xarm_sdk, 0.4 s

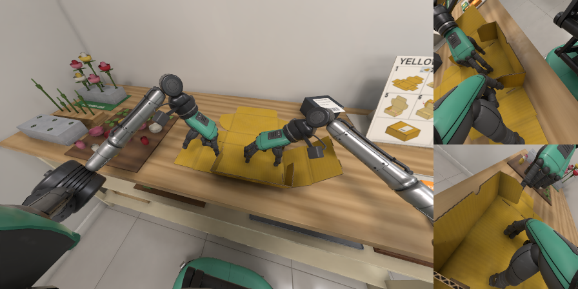R 484 -44 857, 1 2 -100, 0 100 2, 83, tips 15 -2 124, 24 96 126, 6 96 125, -10 40 66, -21 39 59. L 441 160 912, -4 20 -98, -6 98 21, 71, tips 15 12 123, 15 -104 124, 6 -43 74, -10 -40 66, -21 -39 60. Base. Camera 144 21 1275, 66 19 -72, 24 -97 -4
right.set_servo_cartesian([484.1, -44.2, 856.7, 179.1, 0.4, -179.9])
right.set_gripper_position(734)
right.move_thumb(15.0, -2.1, 124.4)
right.move_index(23.7, 96.1, 125.6)
right.move_middle(6.4, 95.6, 125.4)
right.move_ring(-9.5, 40.1, 66.1)
right.move_little(-20.9, 39.0, 59.1)
left.set_servo_cartesian([441.3, 159.6, 911.5, 168.0, -1.6, -176.1])
left.set_gripper_position(625)
left.move_thumb(15.4, 11.9, 122.7)
left.move_index(15.0, -104.0, 124.2)
left.move_middle(5.9, -43.4, 74.2)
left.move_ring(-10.0, -39.9, 65.8)
left.move_little(-21.4, -39.0, 59.7)
base.move(0.0, 0.0, 0.0)

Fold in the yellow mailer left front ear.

right.set_servo_cartesian([483.6, -45.1, 841.1, 179.9, -0.5, -180.0])
right.set_gripper_position(745)
right.move_thumb(15.9, 1.0, 124.9)
right.move_index(23.7, 96.5, 125.6)
right.move_middle(5.3, 104.6, 125.3)
right.move_ring(-9.8, 40.1, 66.3)
right.move_little(-21.3, 38.9, 58.9)
left.set_servo_cartesian([412.5, 113.6, 897.9, 161.1, -6.3, -174.1])
left.set_gripper_position(638)
left.move_thumb(14.8, 12.1, 122.4)
left.move_index(14.9, -108.2, 122.8)
left.move_middle(5.9, -43.4, 74.1)
left.move_ring(-10.1, -40.0, 65.8)
left.move_little(-20.7, -38.7, 59.6)
